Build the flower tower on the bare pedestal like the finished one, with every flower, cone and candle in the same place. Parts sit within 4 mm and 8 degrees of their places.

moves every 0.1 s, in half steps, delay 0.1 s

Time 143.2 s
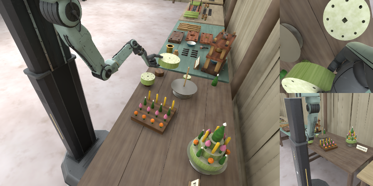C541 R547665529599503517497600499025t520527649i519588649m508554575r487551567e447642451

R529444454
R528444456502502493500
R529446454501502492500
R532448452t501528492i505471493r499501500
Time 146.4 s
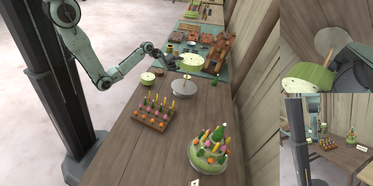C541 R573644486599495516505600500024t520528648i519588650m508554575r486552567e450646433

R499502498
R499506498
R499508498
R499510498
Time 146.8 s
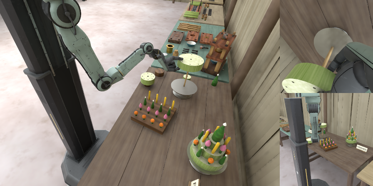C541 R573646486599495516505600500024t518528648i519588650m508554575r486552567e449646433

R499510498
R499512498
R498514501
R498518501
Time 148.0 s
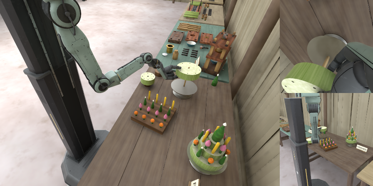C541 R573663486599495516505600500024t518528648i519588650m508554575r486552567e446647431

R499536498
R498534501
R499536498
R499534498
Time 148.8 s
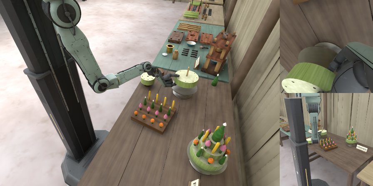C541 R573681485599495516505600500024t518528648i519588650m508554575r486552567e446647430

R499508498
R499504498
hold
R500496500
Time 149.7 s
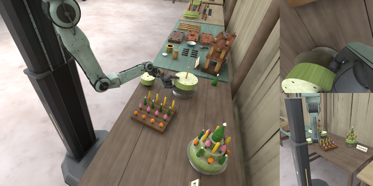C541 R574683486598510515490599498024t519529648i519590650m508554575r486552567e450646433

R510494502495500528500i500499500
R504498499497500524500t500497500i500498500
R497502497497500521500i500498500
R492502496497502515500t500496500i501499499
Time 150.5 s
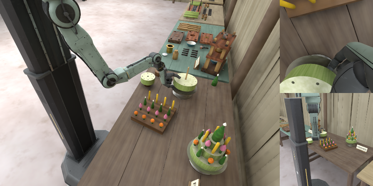C541 R573684485593534514467594494038t519519648i520599649m508553581r486551572e458643437

R486500496m500500507r500499506
R487498498i500497500m500499505r500498505
R486498496
R482494494i501495500m500500501
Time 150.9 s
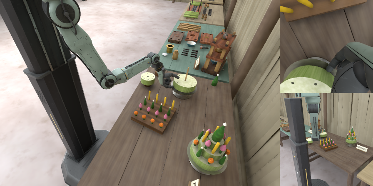C541 R570684484593534514466594494041t520517648i519601650m508553589r486549579e456644435

R476492494i500498500m500500501
R474480493i500498500
R474468493i500498500
R478460495
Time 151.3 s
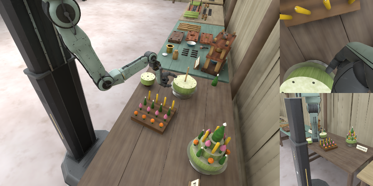C541 R564680483593534514466594494039t520516648i520597650m508553590r487548579e452646433

R485454497
R492460496
R496472498
R497484500
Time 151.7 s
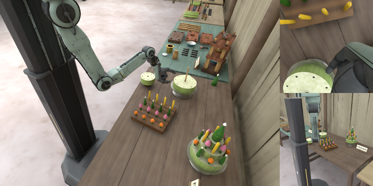C541 R561671482593534515466594494039t519516648i520596650m508553590r487548579e450646433

hold
hold
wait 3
R502502499
R503502500
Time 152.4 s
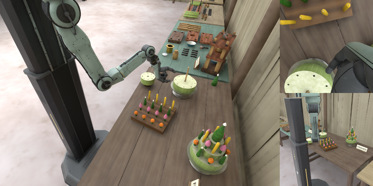C541 R561670483593534514466594494039t519516648i520596650m508553590r487548579e451646433

hold
hold
R497500503503504500500
R494500505508508501500
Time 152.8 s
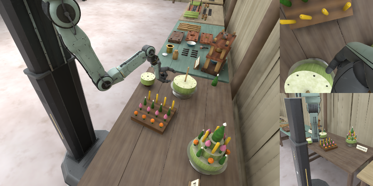C541 R561670483593534514466594494039t519516648i520596650m508553590r487548579e451646433

R485498513517518504500
R476498521526530507500
R471498527535540510500
R469498529539544512500
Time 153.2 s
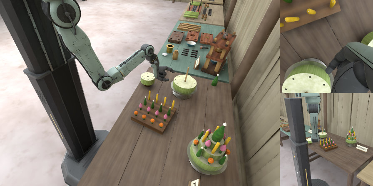C541 R557670486593536503464592516039t520516648i520596650m508553590r487548579e450646434

R468498530540546513500
R468498530540546513500
R469496529538546515500
R469496529540546516500
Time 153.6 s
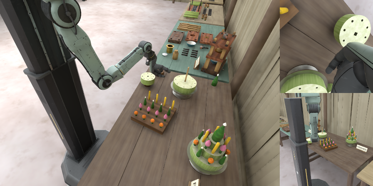C541 R551670491588545485468580550039t520516648i520596650m508553590r487548579e450645436

R469496529540546519500
R471496527538546520500
R471494527538546520500
R472496526538546520500
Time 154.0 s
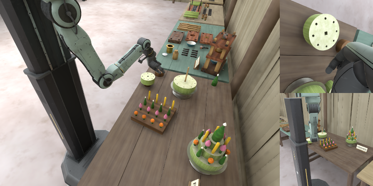C541 R543670497573563471483557581039t520516648i520596650m508553590r487548579e451645438

R471496524536546522500
R471496524536546524500
R472496523535546526500
R474496522535546526500
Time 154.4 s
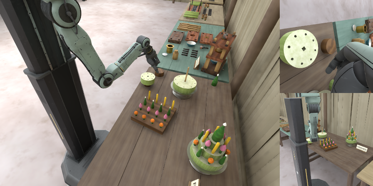C541 R536670503550581470508530595039t520516648i520596650m508553590r487548579e451645438

R474496522534546528500
R473498520534546528500
R473504520533546530500
R473516520531546531500
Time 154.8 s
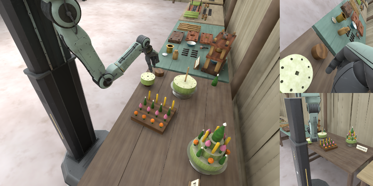C541 R529670509522596481538509592039t520516648i520596650m508553590r487548579e450645437

R476540518529542528500
R479558515525534523500
R485552510516522516500
R493534504508510506500
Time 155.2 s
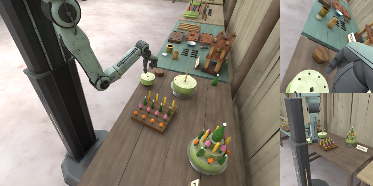C541 R522678514498600500564502576039t520516648i520596650m508553590r487548579e447647433

R497516500504504502500
hold
R500500500500500500500
hold
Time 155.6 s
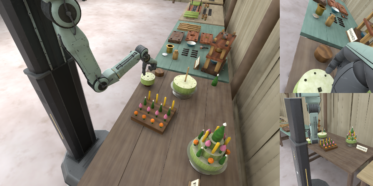C541 R521683514494600504568501573039t520516648i520596650m508553590r487548579e445647432

hold
Rt500493501i500510499m500501505r500500502
Rt500474499i502526495m498514525r499503518
Rt499456491i505544486m497553545r497531548
Rt498454482i507548478m497586534r495582549
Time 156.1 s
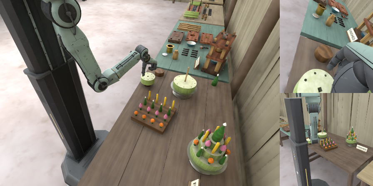C541 R521683514495600504568501573067t519500649i521614647m507559607r486549591e445647432

Rt498468482m499587509r497600522
Rt499482485i503516489r501574495
Rt502491491r502528491
Rm501506497r501511494
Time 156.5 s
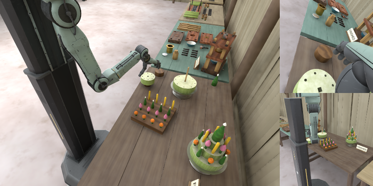C541 R521683514495600504568501573115t518457627i527655626m505654628r484650626e445647432

hold
Rt500502501i500498502m500499502r500501501
R500502500t500506504i500494505m500495505r500494506
R500506500t500508508i500491508m500491508r500490509
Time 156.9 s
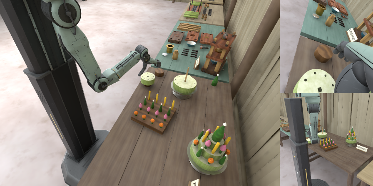C541 R521683514495600504568501573115t520458627i527653628m505654629r484653626e445647432

R502516499t500511509i500490509m500489509r500489509
R502524499t500511509i500489509m500489509r500489509
R500528500t500511507i500489509m500489509r500490508
R500530500i500495504m500495504r500495504
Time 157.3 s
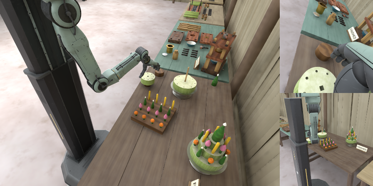C541 R521687514494600504568501573115t520470637i527642638m505642639r484641637e444647431

R500530500t500504502i500496503m500495503r500496502
R500528500t500499500i500495503m500495503r500497502
R500518500t500496497r500495503
R500510500t500499499i500495503m500495503r500495503
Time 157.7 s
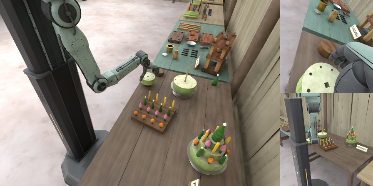C541 R522693514494600504568501573115t520475641i527635643m505635645r484635640e444648431

Rt500504502i500495503m500495503r500495503
Rt500504503m500495503r500495503
R499500498t500504503i500495503m500495503r500495502
Rt500504502i500495503m500495502r500495501
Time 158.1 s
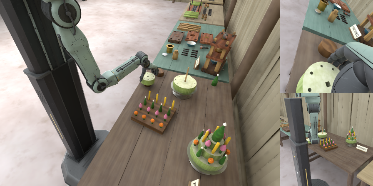C541 R521694514495600504568501573115t520478642i527629647m505628649r484628645e443648430

Rt500505503i500495502m500495501r500495501
Rt500505503i500494502m500495500r500496501
Rt500505503i501495501m500495500r500494500
Rt500505502i501502499m500494500
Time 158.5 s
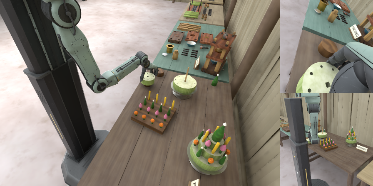C541 R522694514495600504568501573115t520483646i527620651m505622650r484621646e443648430

Rt500506502i500503499m500494500r500496500
Rt500501500m500495500r500495500
Rm500499500r500494500
Rt500518504i500497501m500497501r500498500
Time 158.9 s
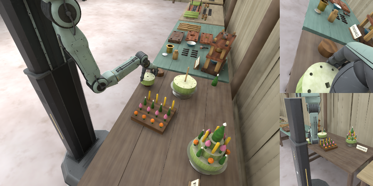C541 R521694514495600504568501573115t520485646i527621651m505617649r484616645e443648430

Rt500531505i500490502m500493500
Rt500539504i500485503m500490500
Rt500535504i500484503m500488500
Rm500486500
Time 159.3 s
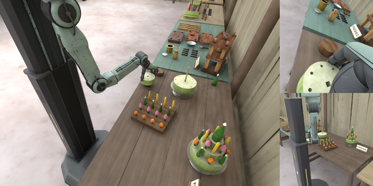C541 R521694514494600504568501573109t520491648i527620651m505619650r484615645e443648430

Rt500533503i499484503
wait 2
R501498502
R501494502
R501480502
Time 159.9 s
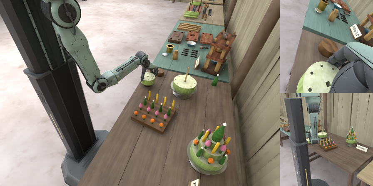C541 R521694514494600503568501573109t520491648i527620651m505619650r484615645e444648431

R500462500
R502440499
R504422499
R515410496500502500500
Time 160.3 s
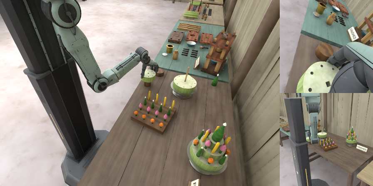C541 R522684514495600504568501573109t520491648i527620651m505619650r484615645e444648431

R526404491498504501500
R541406486498506501500
R552410485500508500500
R563414481500508500500
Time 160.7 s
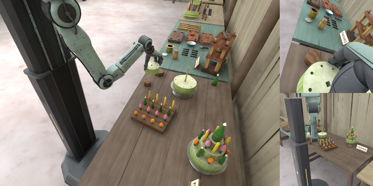C541 R529664512495600504571501571109t520491648i527620651m505619650r484615645e452645436

R566420479500508500500t499532503i500483503
R570424478500510500500
R574430477500510500500
R580438474499510498500
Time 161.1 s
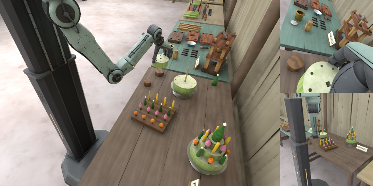C541 R544647507495600505576501565109t519491648i527619651m505619650r484615645e465639442

R585448470499512498500
R589462469500514500500
R592476469500514500500
R594488468499514498500
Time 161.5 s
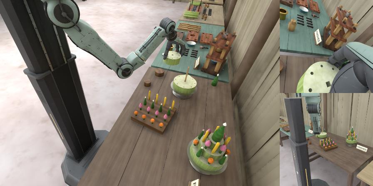C541 R566637499494600505582502557109t519491648i528619651m505619650r484615645e484628444

R592494469500512497500
R585498473500512497500
R573500475500510497500
R555506482500508497500t501531503i499484503
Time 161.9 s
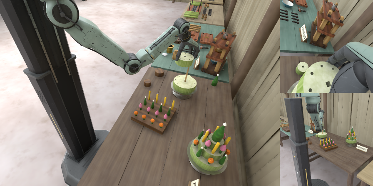C541 R583637493495600505586502550109t519491648i528619651m505619650r484615645e492622443

R538512489500506497500
R520516493500504497500
R509512495
R502506499
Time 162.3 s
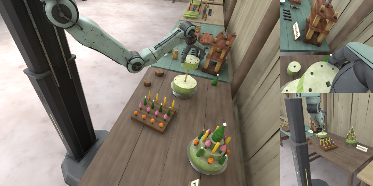C541 R590640491496600506588501547109t519491648i527620651m505619650r484615645e496619442

hold
hold
hold
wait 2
R497496500
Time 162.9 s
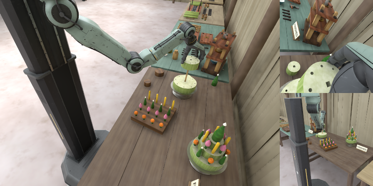C541 R591640491496600506588501547109t519491648i527620651m505619650r484615645e495620442

hold
hold
hold
R499500498498504501500
R497504497496506501500
